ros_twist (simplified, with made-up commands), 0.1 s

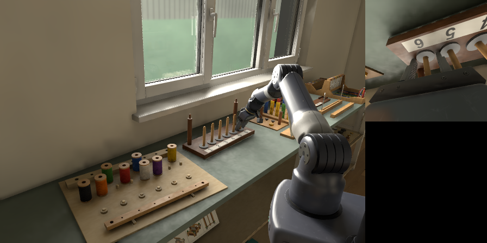R 422 -603 46, 41 -17 -90, 39 92 0, 52. Base. Camera 160 793 649, 37 -85 -38, -91 -40 1

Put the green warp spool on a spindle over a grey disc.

twist: {linear: {x: -0.015, y: 0.007, z: 0.044}, angular: {x: 0.00, y: 0.00, z: 0.00}}
gripper: {position: 0.052}
cmd_vel: {linear: {x: 0.000, y: 0.000}, angular: {z: 0.00}}
